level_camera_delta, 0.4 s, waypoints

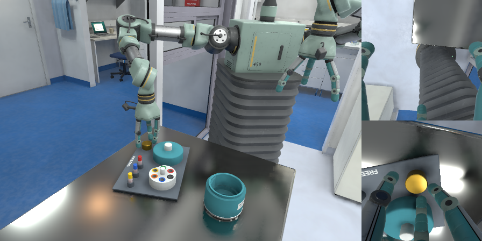R -96 465 769, 6 100 1, 77 -5 64, 40, tips 0 -49 157, 13 12 155, -15 8 155. L 382 210 667, 0 100 0, -99 0 -12, 142, tips 0 82 147, 71 -41 147, -71 -41 147. Base. Camera 517, 2 45 89, 100 -5 0

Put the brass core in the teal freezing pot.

R500512501500500500504t500495500i500500500m500500500 L500500500500500500500 B500500500
